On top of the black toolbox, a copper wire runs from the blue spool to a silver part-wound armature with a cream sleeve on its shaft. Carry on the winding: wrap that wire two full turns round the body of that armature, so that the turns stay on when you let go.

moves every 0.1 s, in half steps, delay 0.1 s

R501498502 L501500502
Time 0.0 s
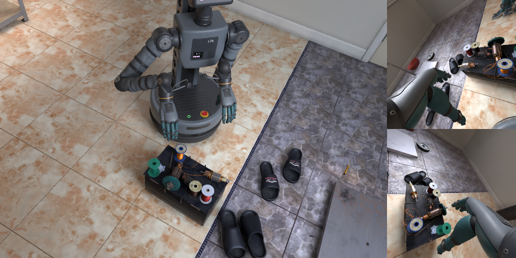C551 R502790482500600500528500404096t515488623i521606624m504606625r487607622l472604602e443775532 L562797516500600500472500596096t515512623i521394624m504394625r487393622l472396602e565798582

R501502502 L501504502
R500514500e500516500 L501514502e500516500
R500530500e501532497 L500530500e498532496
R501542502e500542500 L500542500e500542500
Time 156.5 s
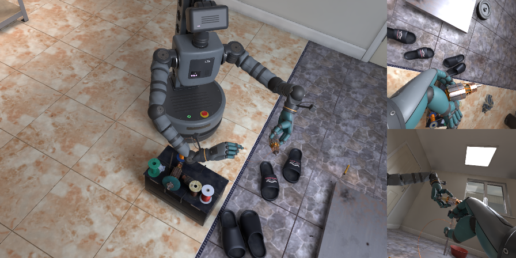C551 R579801465596525513527406480014t515526624i515567625m506543574r490540566l479539559e484781497 L611773461429534439449415512034t514478624i523428625m506430625r490457556l478458551e628774548

Rt500503500i500497500m500501500r500500499
Rt500499501i500502501m500500501r500500501l500500501
Rt500502500i500498500
Rt500499500i500501500
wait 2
Ri499501500
hold
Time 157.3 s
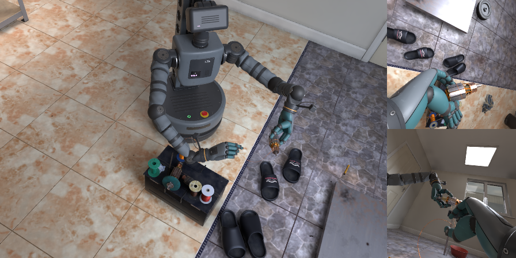C551 R579801465596525513527406480011t515528624i515565625m506543574r490540566l478539560e484781497 L611773461429534439449415512034t514478624i523428625m506430625r490457556l478458551e628774548

hold
R496498502t501510498i502490498m500500499r500500499l500500499
Rt500501500i500499500m500501500r499500500l501500500
Rt500503501i500497501r499500500
R498498501t499500501i499499501m500500501r500500501
Rt499503500i500496500
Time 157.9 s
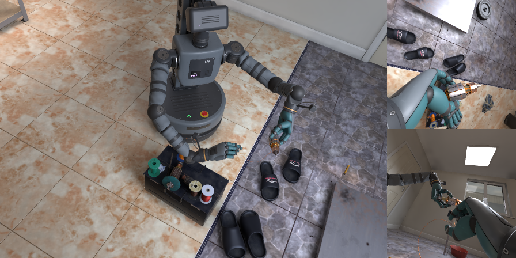C551 R579801465596525513527406480006t515532624i516562625m506544574r490540566l479539559e484781497 L611773461429534439449415512034t514478624i523428625m506430625r490457556l478458551e628774548

Rt500505500i501494500
hold
Rt500504500i500495500
Rt500504500i501495500
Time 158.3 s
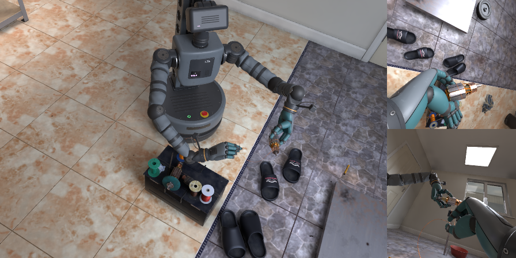C551 R579801465596525513527406480000t515536624i516556626m506543574r490540567l479539560e484781497 L611773461429534439449415512034t514478624i523428625m506430625r490457556l478458551e628774548

Rt500504500
Rt500504500i501494499
Rt500505500
Rt499506500
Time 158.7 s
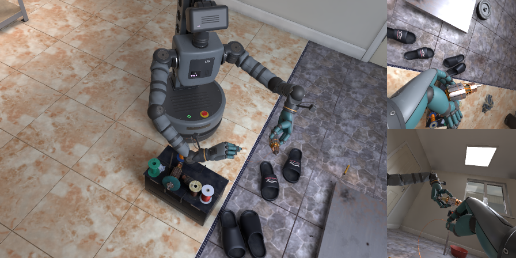C551 R579801465596525513527406480000t515540625i517552626m506543574r490540567l479539560e484781497 L611773461429534439449415512034t514478624i523428625m506430625r490457556l478458551e628774548

Rt500507499
Rt501509498i501494498r500500499
Rt503523490i504478490m500500498r500500498l500500498
R496496502t505537479i507465478m500500497r500500497 L501496506498502501500
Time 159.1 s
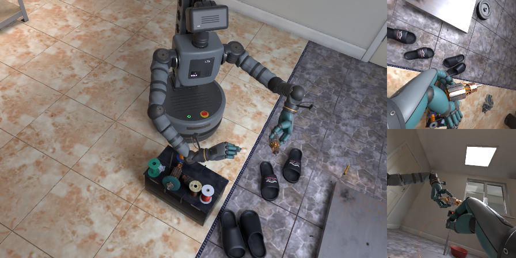C551 R579801465596525513527406480000t514540626i517550625m506543574r490540566l479539560e484781497 L611773461429534439449415512034t514478624i523428625m506430625r490457556l478458551e628774548

R492490502t507544472i509459470m500500497r500500497l501500497 L505494511496506500500
R487484500m500500497r500500497e490486498 L512494516493510499500
R479478499499500498500t512538477i508466474m500500497r500500497l501500497e487482495 L518494520489516501500
R476476500t511526484i505481484m500500497r500500497 L518498516487518502500
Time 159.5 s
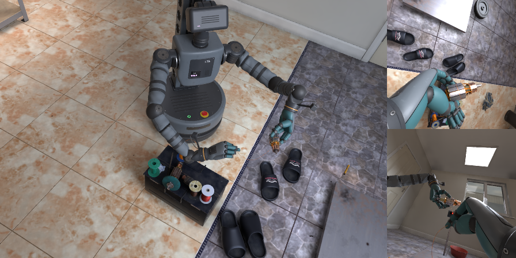C551 R577799465596525513527406480000t508556618i520531616m506545571r490540563l479539557e482779496 L613773463426533441450415516034t514478624i523428625m506430625r490457556l478458551e629775549

R474476501t511523486i503489491m500500498r500500497l500500498 L520500508487518500500
R474476501m500500497r500500497l500500498 L517502499485518501500
R473476499499500498500i503488489m500500497l500500498 L515504489486518502500
R473476499i504486487m500500498r500501498l500501498 L509500482487520502500
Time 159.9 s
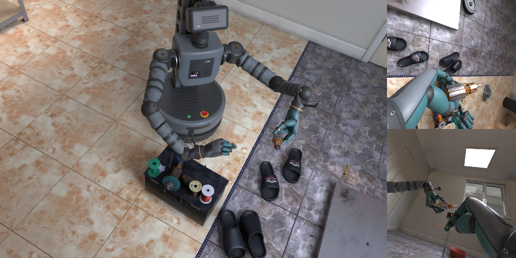C551 R572794465596524513527406481000t509560616i521527614m506549569r490540559l479539554e476775496 L616773465418527449454417531034t514478624i523428625m505430625r490457556l478458551e631776552

R472478502t509520487i503486488 L503490479487518500500
R474482501i503489490m500499499r500501499l500501499 L497486479488514499500
R479486501t508518489i503488490r499501499l500501499 L496484482491512500500
R486492502499498498500i503487488l500501499 L497486488493508499500
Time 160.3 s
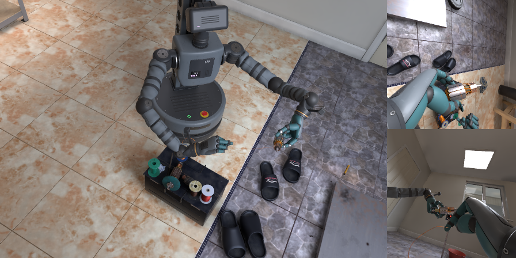C551 R567790464596524512526405481000t510562615i521526613m506551569r490541557l479540552e471772497 L617772460411522459460420545035t514478624i523428625m505430625r490457556l478458551e628774547

Rr500501499l500501499 L498490496
Rr500502499
Ri503488490
hold
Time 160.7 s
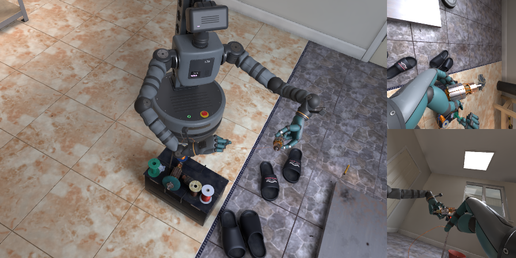C551 R565788464596523513525405481000t511563615i522525612m506551569r490542556l478542551e470772497 L616771459410521463462422549035t514478624i523428625m505430625r490457556l478458551e627772545

hold
Ri504486487
hold
Ri503486488
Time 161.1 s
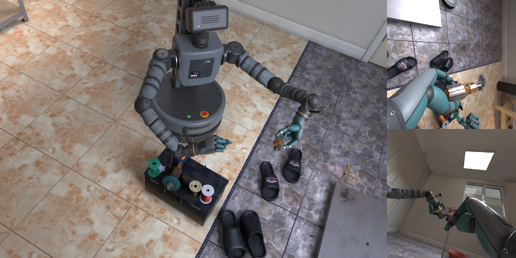C551 R565789464596523513525405481000t511563615i521527614m506551569r490543556l478542551e470772497 L617771459410521462461422548035t514478624i523428625m505430625r490457556l478458551e627772545

Ri503488490
hold
Ri504486487
hold
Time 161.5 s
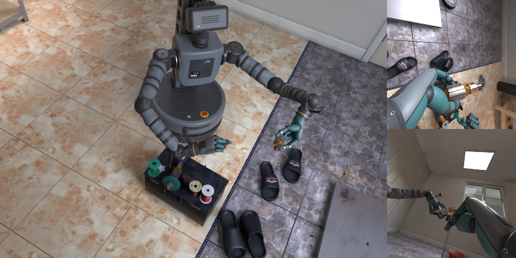C551 R565789464596523513525405481000t511563615i521527614m506552569r490543556l478542551e470772497 L617771459410521462461422548035t514478624i523428625m505430625r490457556l478458551e627772545

Ri503486488
Ri503489490
hold
Ri503487489
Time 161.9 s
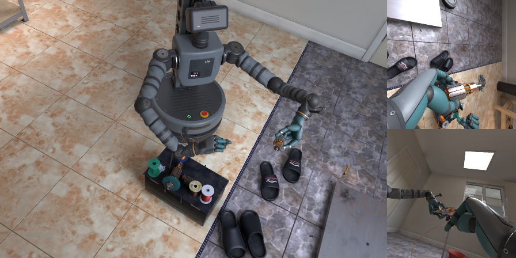C551 R565789464596523513525405481000t511563615i522525613m506552570r490543556l478542551e470772497 L617771459410521462461421548035t514478624i523428625m505430625r490457556l478458551e627772545

Ri503489490
hold
Ri503487488
Ri503489490
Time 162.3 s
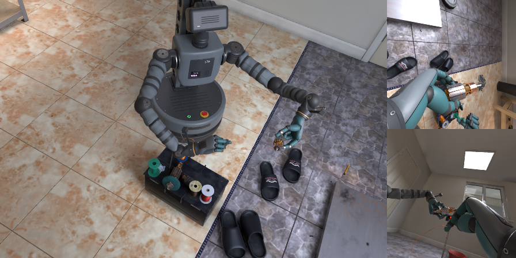C551 R565789464596523513525405481000t511563615i522525612m506552570r490543556l478542551e470772497 L617771459410521462461421548035t514478624i523428625m505430625r490457556l478458551e627772545

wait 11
Ri502489491
hold
Ri503488490
Ri504486487
hold
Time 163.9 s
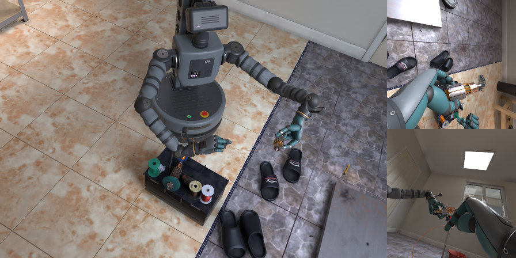C551 R565789464596523513525405481000t511563615i521527614m506552570r490543556l478542551e470772497 L617771459410521462461422548035t514478624i523428625m505430625r490457556l478458551e627772545

Ri503487488
Ri502489490
Ri502490491
hold
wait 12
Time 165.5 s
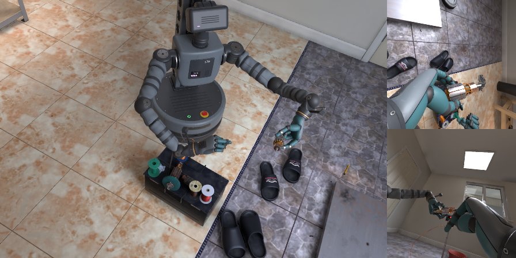C551 R565789464596523513525405481000t511563615i522524612m506552570r490543556l478542551e470772497 L617771459410521462461421548035t514478624i523428625m505430625r490457556l478458551e627772545

Ri503489491
R501502502t506511494i501494496
R505506502t506505498i500499499
R513512500t505501501i500499500
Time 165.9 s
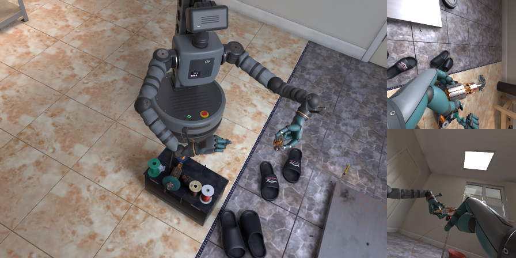C551 R565789464596523513525405481000t511563615i521527614m506552570r490543556l478542551e470772497 L617771459410521462461421548035t514478624i523428625m505430625r490457556l478458551e627772545

R520518500t506499501i500502501
R524520500t505499501i499504503
R527520501t506498501i499504502
R524520500t506497502i499507504m500498500r500500501l500500501
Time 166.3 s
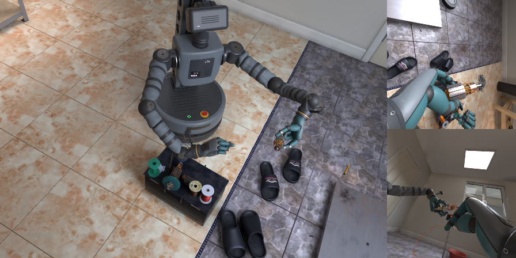C551 R570793464596523513525405481000t510559617i521528615m506550570r490543556l478542551e475775496 L617771459410521462461422548035t514478624i523428625m505430625r490457556l478458551e627772545

R518516500t506490504i497515507m500497502r500498503l500500503
R513512500t503484505i496524510m500495504r500497506l501498507
R509506500t503477506i495530510m500496502r500498508l501498504
R504504503t507484506i495527510l500499502
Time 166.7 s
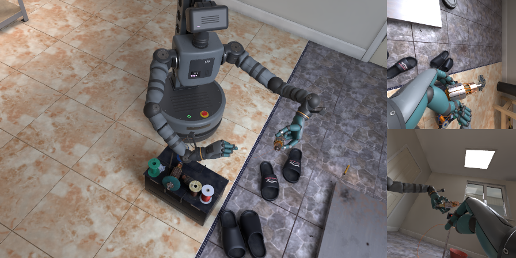C551 R574797464596523513525405481000t508555618i520532617m506547571r490541559l478541554e480778496 L617771459410521462461422548034t514478624i523428625m505430625r490457556l478458551e627772545

Rt506485504i497519505m500498502r500500504l500500502
Rt506486502i498514502m500499501
Rt502488500i499509499m500499501
R500498500l500500501
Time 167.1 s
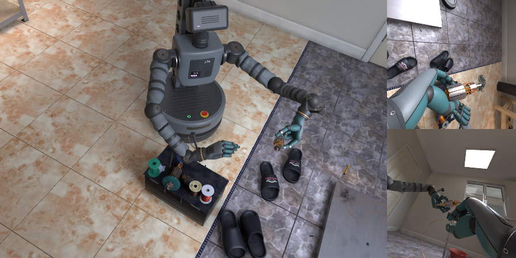C551 R575797464596523513525405481004t514534624i516561626m506544574r490540566l478540558e481779496 L617771459410521462461422548034t514478624i523428625m505430625r490457556l478458551e627772545

hold
hold
Rl501499501
hold
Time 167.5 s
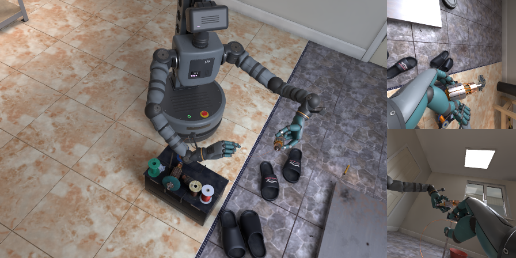C551 R575797464596523513525405481014t515526624i515566625m506544574r490540566l478540559e481779496 L617771459410521462461422548034t514478624i523428625m505430625r490457556l478458551e627772545

hold
hold
hold
R496498500
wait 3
R500498504494504501500
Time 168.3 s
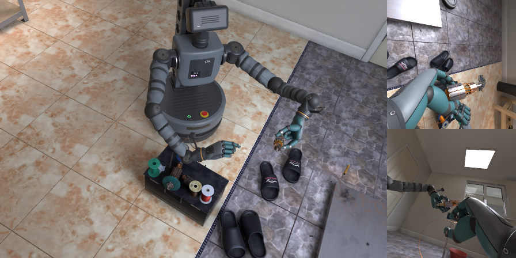C551 R575797464596523513525405481014t515526624i515566625m506544574r490540566l479539559e481779496 L617771459410521462461422548034t514478624i523428625m505430625r490457556l478458551e627772545

R502498510487506502500
R504498514481510502500
R503498516476512505500e485492501
R503498516473512504500e484492503
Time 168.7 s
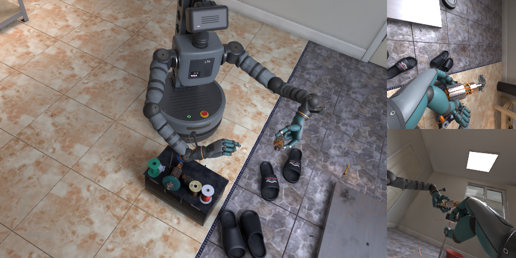C551 R576797465597525506526404488014t515526624i515566625m506544574r490540566l479539559e478778496 L617771459410521462461422548034t514478624i523428625m505430625r490457556l478458551e627772545

R504498518473512504500t500502500i500499500e486500502
R506498517473512504500t500504500i500497500r500500499e486500502
R505498515473512504500t500501500i500500501r499500500
R505498515473512504500t500501500i500499500r499500500
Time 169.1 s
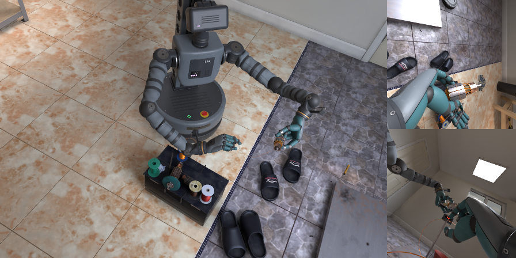C551 R577797468596528492529404506012t515528624i515565625m506544574r490540566l479539559e474777497 L617771459410521462461422548034t514478624i523428625m505430625r490457556l478458551e627772545

R504498518475512503500t501506499i501494499m500500499r500500498l500500499
R502498514479510503500t500499500i500498499m500500501r501500500l500500501
R502500510486508502500t500503499i500496499m501500500r501500500l500500499
R501498506492504502500t499499501i499501501m500500501r500500501l500500501
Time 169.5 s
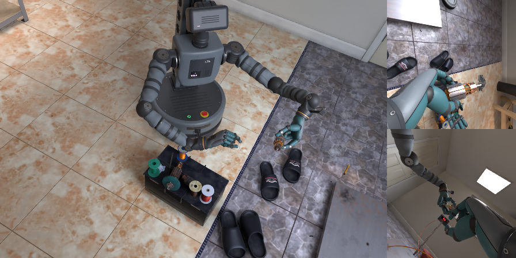C551 R578797471593528478533408520006t515531624i516562625m506544573r490540565l479539559e471778498 L617771459410521462461422548034t514478624i523428625m505430625r490457556l478458551e627772545

Rt500502500i500499500l501500500
R498498501t501506499i501495499m500500498r500501498l500501499
Rt500499500i500501500m500500501r500500501l500501500
Rt500500501i500500501m500500501r500500501l500500501
